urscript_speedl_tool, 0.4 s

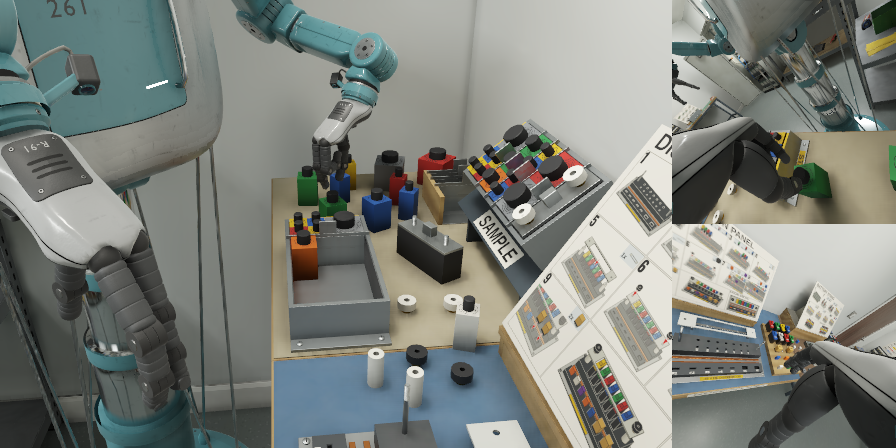R -147 240 302, 0 100 0, 77 0 -64, 96, tips 15 -12 123, 21 106 124, 4 106 125. L -10 406 961, 0 100 0, 60 0 80, 13, tips 15 -27 125, 15 -67 126, 6 -44 74. Base. Camera 512, 0 46 89, 100 1 0

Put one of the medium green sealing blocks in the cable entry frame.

speedl(in_tool([0.000, 0.000, 0.000, 0.00, 0.00, 0.00]), a=5) # right
rq_move(0) # right
set_thumb([0.000, 0.000, 0.000]) # right
set_index([0.000, 0.000, 0.000]) # right
set_middle([0.000, 0.000, 0.000]) # right
speedl(in_tool([0.000, 0.000, 0.000, 0.00, 0.00, 0.00]), a=5) # left
rq_move(221) # left
set_thumb([0.000, 0.000, 0.000]) # left
set_index([0.000, 0.000, 0.000]) # left
set_middle([0.000, 0.000, 0.000]) # left
set_base([0.000, 0.000, 0.000])
